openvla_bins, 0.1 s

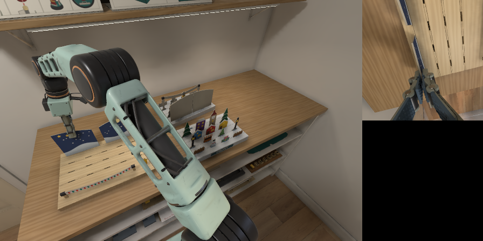R -451 51 673, -16 78 61, 45 60 -66, 2. Base. Head -27 43. Camera 637, 0 -73 -68

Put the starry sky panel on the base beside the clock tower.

128 124 125 128 128 128 0 128 128 128 128 128
